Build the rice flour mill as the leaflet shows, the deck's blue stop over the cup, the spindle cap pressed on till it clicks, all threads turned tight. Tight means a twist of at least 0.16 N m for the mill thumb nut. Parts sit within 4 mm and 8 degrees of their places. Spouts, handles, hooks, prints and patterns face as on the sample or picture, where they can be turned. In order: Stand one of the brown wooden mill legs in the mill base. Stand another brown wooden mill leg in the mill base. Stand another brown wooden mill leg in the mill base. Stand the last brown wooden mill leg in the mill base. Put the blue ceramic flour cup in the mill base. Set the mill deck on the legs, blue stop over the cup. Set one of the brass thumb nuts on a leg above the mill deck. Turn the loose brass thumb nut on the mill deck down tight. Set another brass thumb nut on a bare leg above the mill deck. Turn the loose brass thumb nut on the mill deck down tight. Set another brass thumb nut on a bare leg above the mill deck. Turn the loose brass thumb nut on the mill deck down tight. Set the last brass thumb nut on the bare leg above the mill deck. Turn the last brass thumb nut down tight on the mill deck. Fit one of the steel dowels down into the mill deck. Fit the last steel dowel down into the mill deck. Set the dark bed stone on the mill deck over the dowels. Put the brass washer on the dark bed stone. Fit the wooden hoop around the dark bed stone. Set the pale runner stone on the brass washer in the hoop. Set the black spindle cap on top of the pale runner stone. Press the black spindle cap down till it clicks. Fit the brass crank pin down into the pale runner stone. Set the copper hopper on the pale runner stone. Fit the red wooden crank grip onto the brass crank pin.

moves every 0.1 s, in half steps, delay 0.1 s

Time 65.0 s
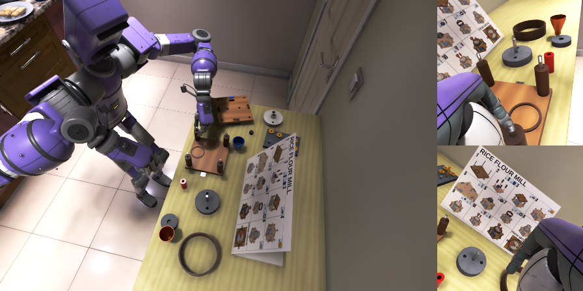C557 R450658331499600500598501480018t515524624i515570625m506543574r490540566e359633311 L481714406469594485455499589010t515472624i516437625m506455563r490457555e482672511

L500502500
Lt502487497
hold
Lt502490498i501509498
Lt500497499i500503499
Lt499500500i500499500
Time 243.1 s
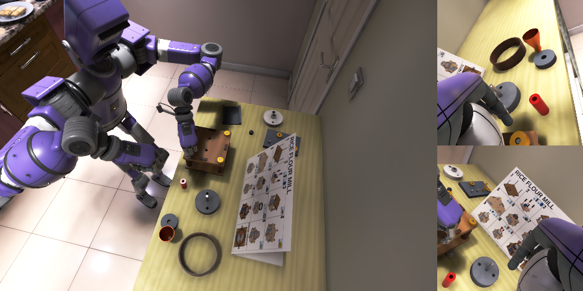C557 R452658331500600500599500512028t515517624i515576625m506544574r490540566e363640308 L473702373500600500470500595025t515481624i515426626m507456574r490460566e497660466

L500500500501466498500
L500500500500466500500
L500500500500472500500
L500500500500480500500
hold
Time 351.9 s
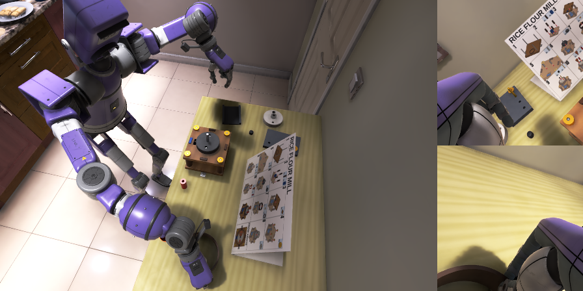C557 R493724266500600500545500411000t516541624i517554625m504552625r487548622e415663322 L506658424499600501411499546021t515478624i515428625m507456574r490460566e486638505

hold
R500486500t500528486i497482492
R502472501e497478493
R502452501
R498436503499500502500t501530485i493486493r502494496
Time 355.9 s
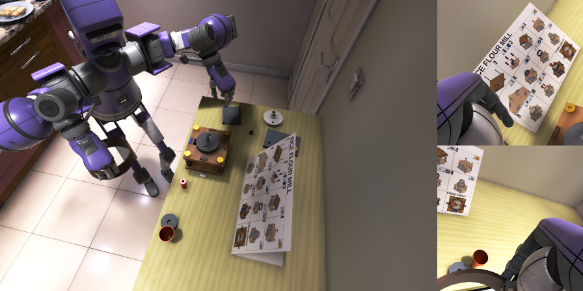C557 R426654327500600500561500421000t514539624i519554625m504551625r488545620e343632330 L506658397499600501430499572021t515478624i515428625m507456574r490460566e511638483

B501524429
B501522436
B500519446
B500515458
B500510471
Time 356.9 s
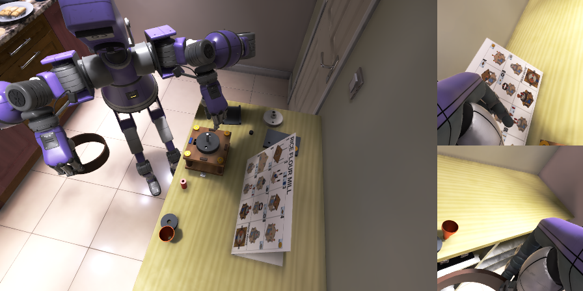C557 R403654329500600500538500407000t514540624i519554625m503551625r488545621e322632357 L499658376500600501452499588021t515478624i515428625m507456574r490460566e528638454

hold
Lt500501501i500498501
Lt500509502i499489502
Lt500521502i499477501
Lt500528499i500472498
Lt500524496i501479496
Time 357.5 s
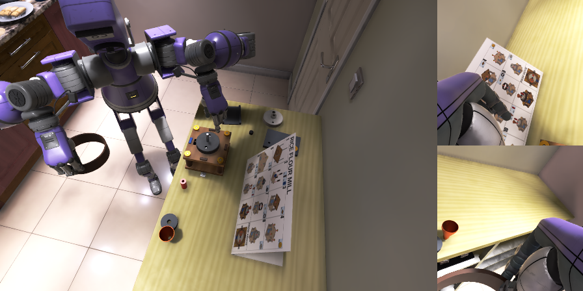C557 R403654329500600500538500407000t514539624i519554625m503551625r488545621e322632357 L499658376500600501452499588046t515494627i514409627m506456574r490460566e528638454

Lt500514497
hold
hold
hold
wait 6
L512500503t500493502i500508502
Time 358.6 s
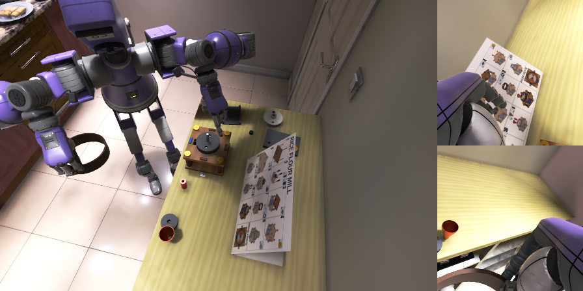C557 R403654329500600500538500407000t514539624i519554625m503551625r488545621e322632357 L499658376500600501452499588072t515512623i515394624m506456574r490460566e528638454

L529500507499500502500t500487502i500514502
L548500511499498502500t500485500i499516497
L565500515498498503500t500489497i500512493
L584500518498498503500t500491492i500511485
L598500522498498503500t500489485i501511486
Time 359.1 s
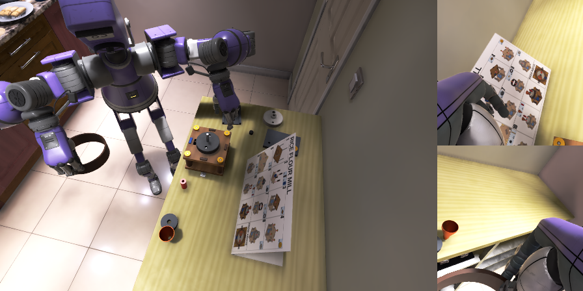C557 R403654329500600500538500407000t514539624i519554625m503551625r488545621e322632357 L510658378498600500451499587044t515495623i515415620m506456574r490460566e529641460

L604500524498496503500t501491486i500503493
L604500524498496503500t500496492i500503497
L604500524495498504500t500500499i500499500
L606500525495498504500t500497500i501503498m500500499r500500499
L606500525498496503500t500498498i500500499m499500500r500500501
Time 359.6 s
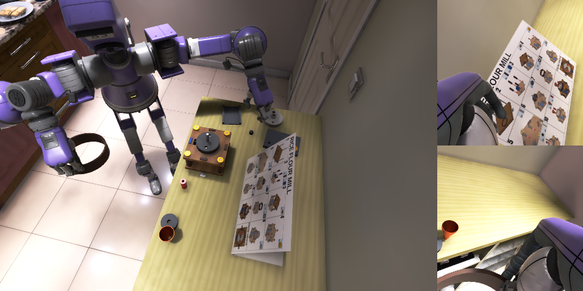C557 R403654329500600500538500407000t514539624i519554625m503551625r488545621e322632357 L540658385493600497449500586030t516485609i516423608m507456574r490460566e529646473

Rt505530485m502494498r500499499 L603502523498496503500t500497499i500502499r500500501e497498508
L604504521496498502500t501493497i501506498m500500497r500500498e497496501
L603508523496498502500t500500499i500501500m501500500r500500499e499498494
L594528522498496503500i500498501r500500501e501504491
L583548517498496503500m500500502r500500501
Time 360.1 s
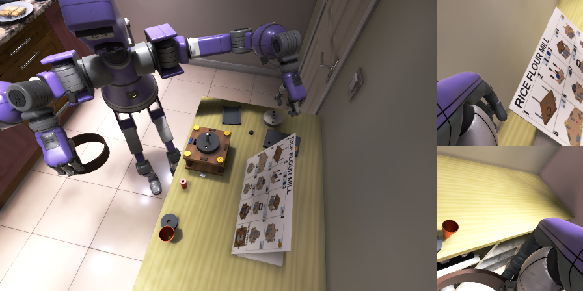C557 R403654329500600500537500407000t514539624i519554625m505551626r488545620e322632357 L567661391489599494447499585025t516481606i516425607m507456574r490460565e529646473

L568574514496496502500
L553590511
L544598513498496503500
L541596511498496503500
L542598509496496502500
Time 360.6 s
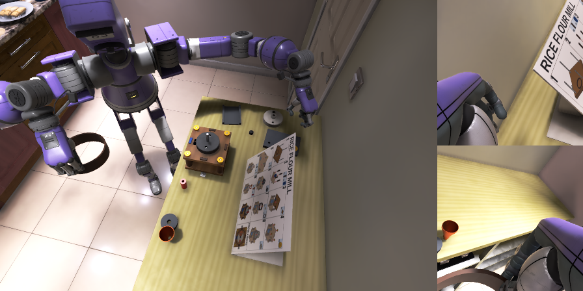C557 R403654329500600500538500407000t514539624i519554625m505551626r488545620e322632357 L582684394486599492445499583027t516482606i516424608m506456574r490460566e529651473

L540598508496498502500
L539596509497498505500
L539596509497498505500
L538586508498496503500
L530570506e501518462
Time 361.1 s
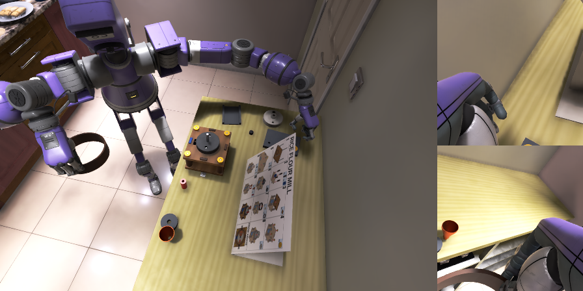C557 R403654329500600500538500407000t514539624i519554625m505551626r488545620e322632357 L591707396483598489443500582027t516482606i516424608m506456574r490460566e529657469

L521550504498498499500e500514471
Rm500493496r499500500 L514532504
L506518502499500502500
hold
Rr500501500 L500500500500500500500
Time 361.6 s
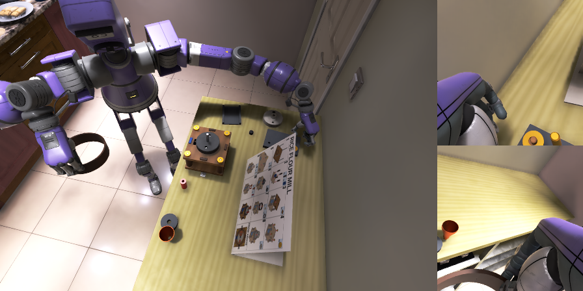C557 R403654329500600500538500407000t514540624i519554625m504551625r487545621e322632357 L595717397482597487442500582027t516482606i516424608m506456574r490460566e529661461

hold
Rt503530485r501498499
L499502497
L496508495
L491516492
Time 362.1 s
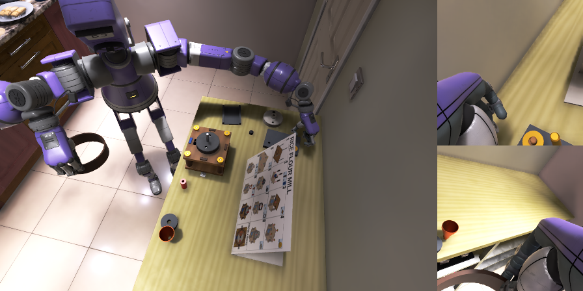C557 R403654329500600500538500407000t514540624i519554625m504551625r487545620e322632357 L595717396482598487442500582027t516482606i516424608m506456574r490460566e529661461

L487528487
Rt505530485r501499500 L486538486
L489542488
L494538494500498500500
L497528498
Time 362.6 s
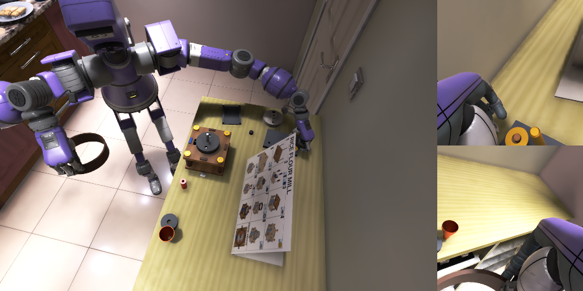C557 R403654329500600500538500407000t514540624i519554625m504551625r488545621e322632357 L592726394482598487442500582027t516482606i516424608m506456574r490460566e529664461

L498516499
hold
L498502499
hold
hold
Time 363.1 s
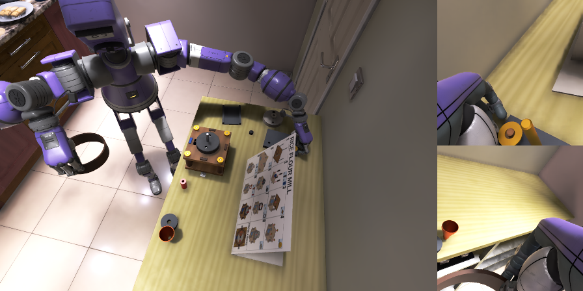C557 R403654329500600500538500407000t514540624i519554625m504551625r488545621e322632357 L592729393482598487442500581027t516482606i516424608m506456574r490460566e528666460

Lt500497500i500503500
Lt501495500i500505500
Li500505500
Rt506530485r500498499 Li501505500
Lt500498500i500505500
Li501505500
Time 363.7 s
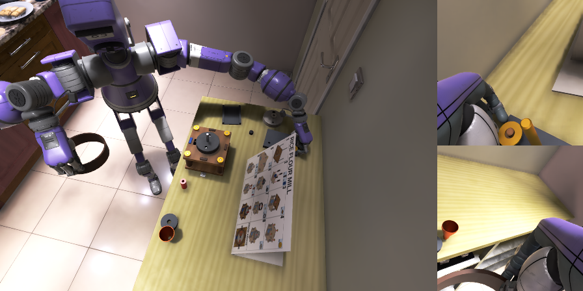C557 R403654329500600500538500407000t514540624i519554625m504551625r488545621e322632357 L592729393482598487442500581018t517477606i517432608m506456574r490460566e528666460

Lt500497500i500505500
Lt501496500i501505500
Lt501496500i501505500
Lt500500499i500501499
Lt499498499i500503498m500500498r500500499
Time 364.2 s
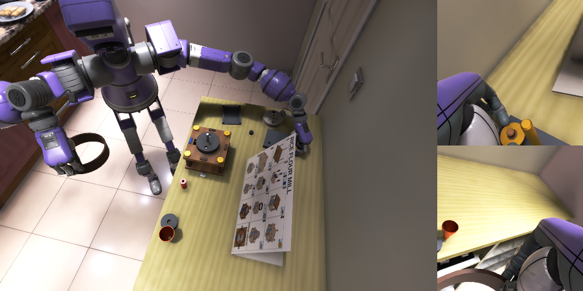C557 R403654329500600500538500407000t514540624i519554625m504551625r488544621e322632357 L592728393482598487442500581013t517475607i518436608m506456574r490460566e528666460

Lt500497499m500500497r500500497
Lt500496499i501504499m500500497
Lm500500497r500500497
Li501505498m500500497r500500497
Lm500500497
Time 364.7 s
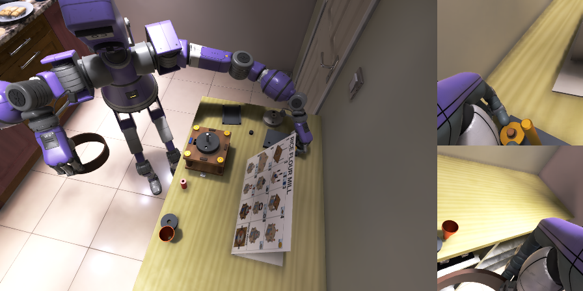C557 R403654329500600500538500407000t514540624i519554625m504551625r488544621e322632357 L592728393482598487442500581012t517473607i518435608m506456570r490460561e528666460

Lm500500497r500499498
hold
L500494500
L500484500m500499499r500499499
L497466501
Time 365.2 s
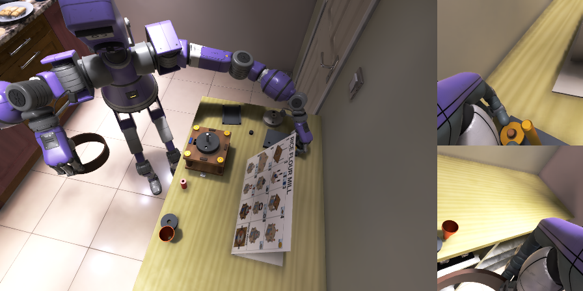C557 R403654329500600500538500407000t514540624i519554625m504551625r488544621e322632357 L592727393482598487442500581013t517473607i518435608m506456566r490458559e529665461

L491448499t500499498m500500499r500499499
Rt507530485m500494497r500500499 L482426498i500504499
L473414494m500501501r500501501
L467406495
L464400493m500500501
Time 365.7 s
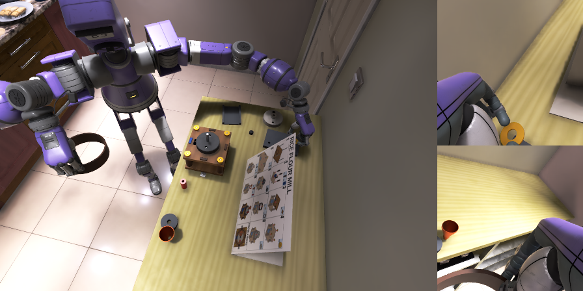C557 R403654329500600500538500407000t515540624i519554625m503551625r488545620e322632357 L587708392483598487442500581013t517473606i517435608m506456567r490459559e529657470

L464398493t499498499i501505498
L462398492m500499499r500499499
L462398492t499497498i501506497m500499498r500499498e499472512
L463398494t500497498m500499497r500499498e501470506
L463396494r500499498
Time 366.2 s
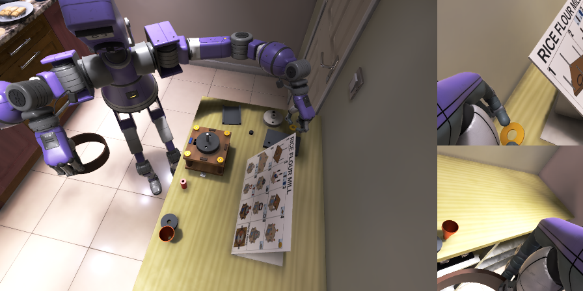C557 R403654329500600500538500407000t515540624i519554625m503551625r488545620e322632357 L578683391483598487441500581013t517473607i517435608m506455565r490458558e529652475

Rt505529486m501495498r500501501 L462402492
L455404489
Rt503530486r501499500 L445416489
L425448486
L407480481
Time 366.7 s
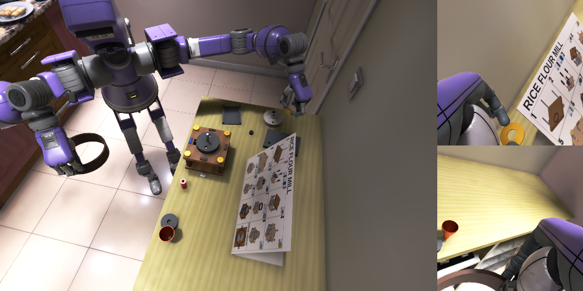C557 R403654329500600500538500407000t515540624i519554625m504551626r488545621e322632357 L563658388483598487441500581013t517473607i517435608m506455564r490457557e529646474

L395496480m500500499r500500499
L392500481
L395502480
L396502479
L396502479e500492486
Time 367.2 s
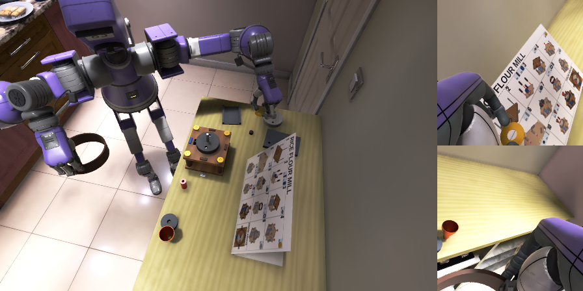C557 R403654329500600500538500407000t515540624i519554625m504551626r489545621e322632357 L538658383483598487441501581013t517473607i517435608m506455563r490457556e528646476

L394500479e502488479
L392500481e503486471
L395500480e504488462
L409500482e503488456
L425500486e501486460
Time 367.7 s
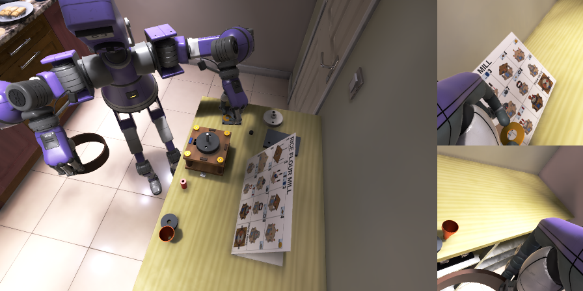C557 R403654329500600500537500407000t515540624i519554625m504551626r489545621e322632357 L508658378483598487441500581013t517473607i517435608m506455563r490457556e529643467

L446500490
L463500494
L481502497i501505498
L494500498t500499499i501504499m500500501r500500501
Lm500501503r500501503
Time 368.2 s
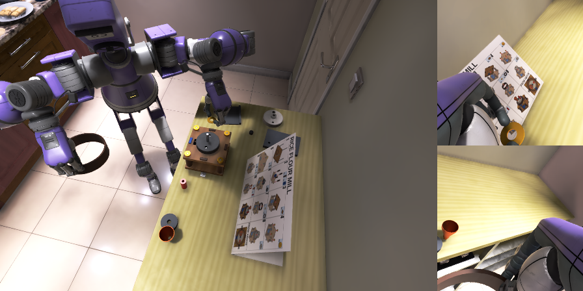C557 R403654329500600500538500407000t515540624i519554625m504551626r489545621e322632357 L499658376482598487442500581013t517473607i518435608m506455563r490457556e529641462

Lm500501504
Lt499499498r500501503 B500500501
B500498507
B499495519
B497492534
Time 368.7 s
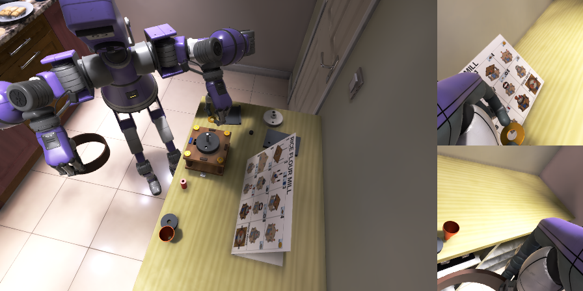C557 R405654329500600500540500408000t515540624i519554625m504551626r489545621e324632355 L500658378482598487440500580013t517474606i518436609m506456567r490458560e528641465

B496490547
B496487557
B496485566
Rt505529485m501494497r500499499 B496484571
B496483576
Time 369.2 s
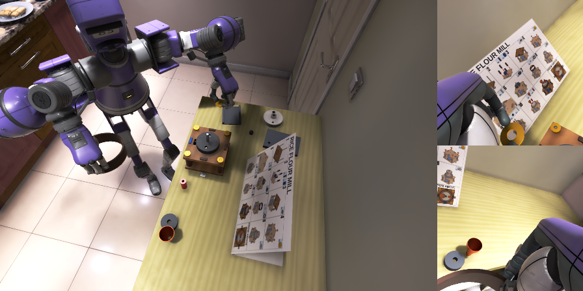C557 R422654331500600500556500417000t515540624i519554625m504551626r488545621e336632343 L506658397485598484426500567013t517474606i518436609m506456567r490458560e520642485

B496483576
B495483574
B496484569
B496486561
L501500498 B497489552
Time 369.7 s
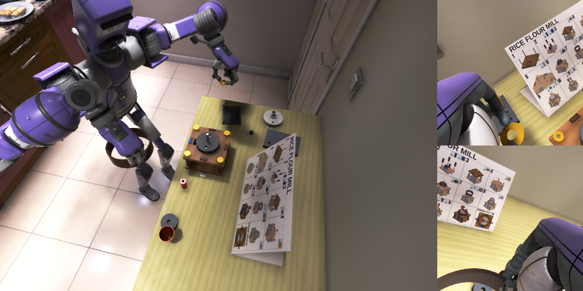C557 R448654340500600500578500437000t515540624i519554625m504551626r488545620e364632326 L509658427491598480410500543013t517474606i518436609m506456567r490458560e494642518

B497491541
B498494527
B499497514
hold
hold
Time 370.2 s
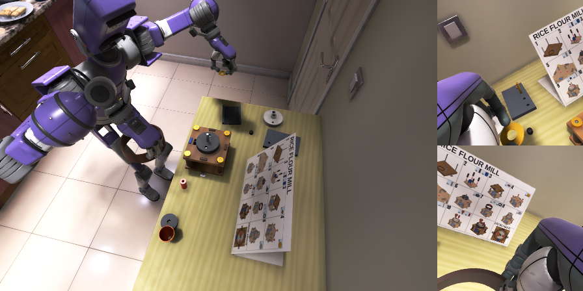C557 R455654344500600500583500444000t515540624i519554625m504551626r488545620e373632322 L509658437492598479406500535013t517474606i518436609m506456567r490458560e485641525

hold
Rt504529486m500493497r499500500
hold
hold
Rt503529486m501494497r501498499 L499504494t500499500m500500501
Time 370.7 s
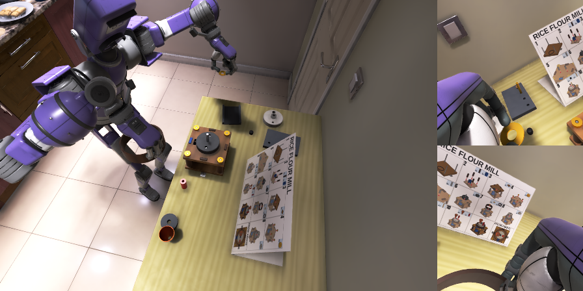C557 R455654344500600500583500444000t515540624i519554625m503551626r487546620e373632322 L509658437492598479406500535013t517474606i518436609m506456567r490458560e486641525

L497508486
L492514473
L487522458
L482530440
L480538426
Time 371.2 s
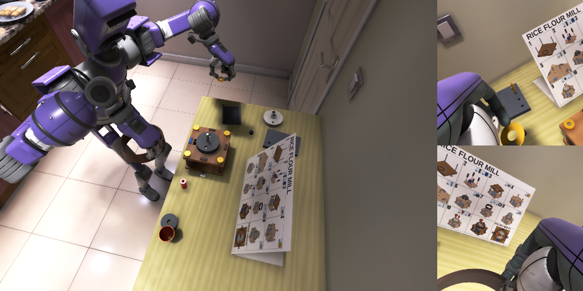C557 R455654344500600500583500444000t514540624i519554625m504551626r488545620e373632322 L506663428492598479406500535013t517474607i518436608m506456568r490458560e490642518

L477542420
L476544417e531504422
L476546414e527502420
L476546414
L475546416
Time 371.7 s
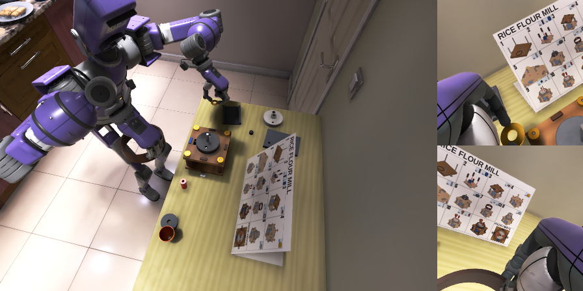C557 R455654344500600500583500444000t514540624i519554625m504551626r488545620e373632322 L501673408492598480406500535013t517474607i518436608m506456568r490458560e497642501

L475546418
L481548435
L486544450
L489536466
L493526478e500506478
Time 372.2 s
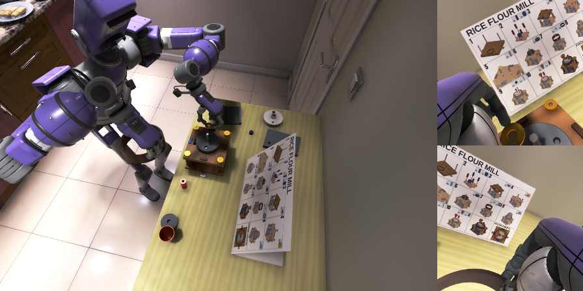C557 R455654344500600500583500444000t514540624i519554625m504551626r488545620e373632322 L495686390492598480406500535013t517474607i518436608m506456568r490458560e500648480

Rr500499500 L497516491
hold
L502500501
hold
hold
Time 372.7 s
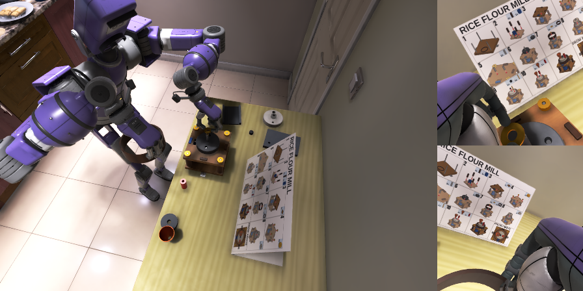C557 R455654344500600500583500444000t514540624i519554625m504551626r488545621e373632322 L495688388492598479406500535013t517474607i518436608m506456568r490458560e500648479

L500500500
L499502497503500499500
L499506494504500501500t501498498
L497508493507500500500
L497510493507500500500
L498508492507500500500
